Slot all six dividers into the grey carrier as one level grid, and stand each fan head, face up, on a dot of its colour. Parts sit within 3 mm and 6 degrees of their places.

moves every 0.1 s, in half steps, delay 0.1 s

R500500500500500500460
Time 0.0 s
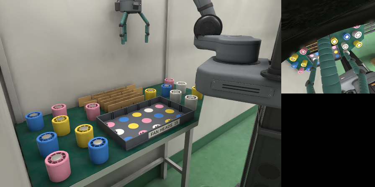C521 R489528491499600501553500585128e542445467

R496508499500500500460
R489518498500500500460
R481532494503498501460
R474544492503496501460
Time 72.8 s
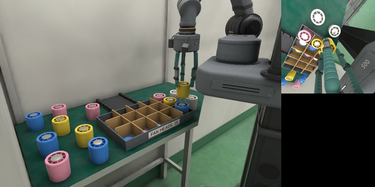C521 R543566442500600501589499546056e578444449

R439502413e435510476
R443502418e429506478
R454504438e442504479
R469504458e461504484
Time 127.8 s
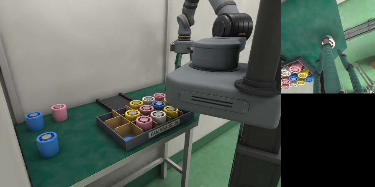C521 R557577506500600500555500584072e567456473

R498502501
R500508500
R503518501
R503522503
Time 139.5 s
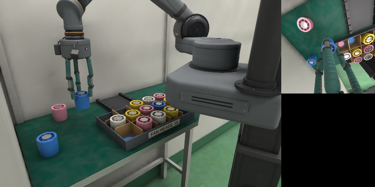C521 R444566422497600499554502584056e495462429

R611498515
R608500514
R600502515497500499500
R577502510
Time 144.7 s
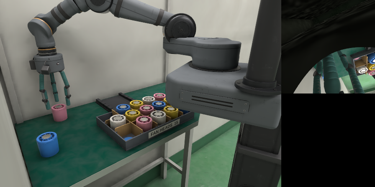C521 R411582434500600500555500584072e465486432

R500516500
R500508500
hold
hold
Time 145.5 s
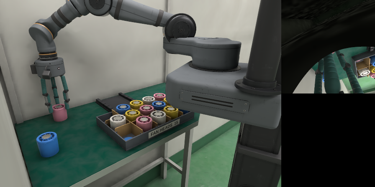C521 R411585434500600500555500584056e464488432

R508446497
R515436495
R535440490500500500500
R556452483
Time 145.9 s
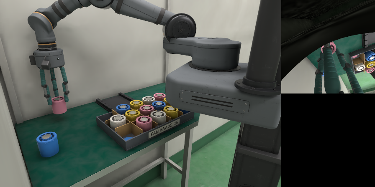C521 R413575433500600500554500584056e468481431

R578466476
R594476472
R600488471
R602496470497500499500
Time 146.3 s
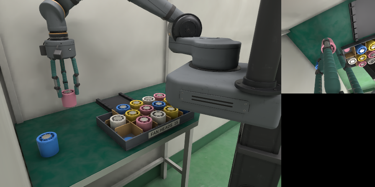C521 R428567429499600501554500584056e482468431

R604500469e578464495
R602498470e576468493
R599498469e566472488
R592500471e562474490
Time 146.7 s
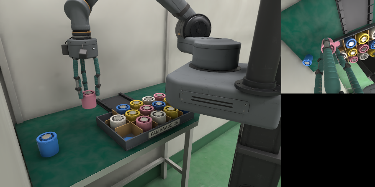C521 R450566422498600500554501584056e499460429

R571500478
R546500487
R523500492
hold
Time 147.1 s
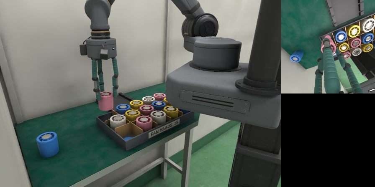C521 R465566417499600500554501584056e510455427

hold
hold
R498514501502500499500
R498528501
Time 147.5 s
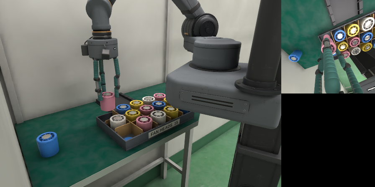C521 R466566417499600499554501584056e510455427

R498542501502500499500
R501550502
R501554502
R502552499
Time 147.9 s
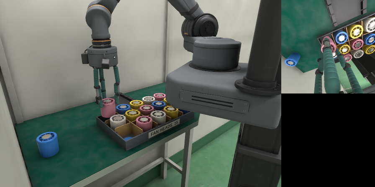C521 R466575417500600501554499584056e505459426

R502542499
R500530500
R500516500
hold
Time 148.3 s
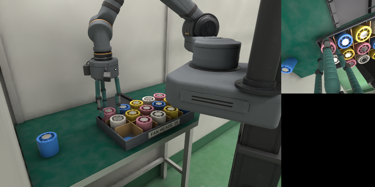C521 R466584417500600501554499584056e501464425

hold
R500502500500500500510
R500502500500500500508
hold
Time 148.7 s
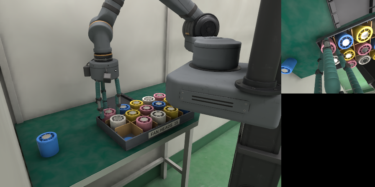C521 R466585417500600500554500584057e501465425

hold
R500496500
R500482500
R499466498
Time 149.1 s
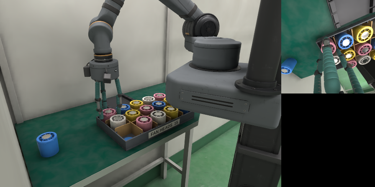C521 R466585417500600500554500584064e501465425

R496458495
R488458489500500500508
R468470473
R449486456
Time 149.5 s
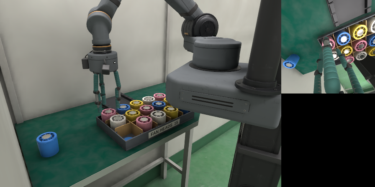C521 R465576416500600500554500584064e504460425

R435494440
R429498433
R426500430
R424500431
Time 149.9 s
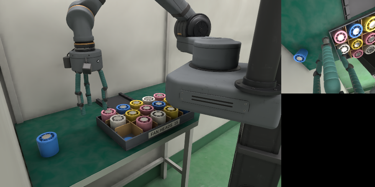C521 R452574404500600500554499584072e495463418

R424502431499500503500
R426504432e450536458
R430506435e450544458
R435510440e452538457
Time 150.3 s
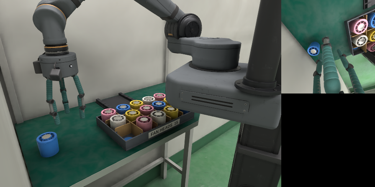C521 R436575390500600500555500584072e482470409

R451514455e464528468
R470518472
R486510490
hold
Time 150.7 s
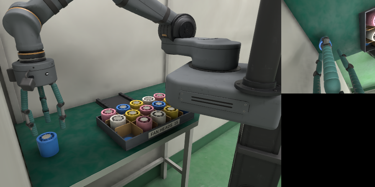C521 R425577380500600500555500584072e473477401

hold
R500500500
R500502500
R497508497
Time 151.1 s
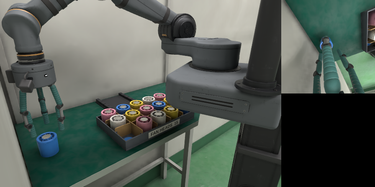C521 R425578379500600500555500584072e473478401

R494516496
R494520494
R494522494
R496524495
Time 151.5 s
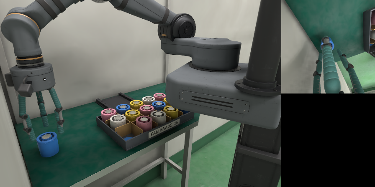C521 R424581379500600500555500584072e472480400

R497526499500500500479
R500520500
R500508500
hold
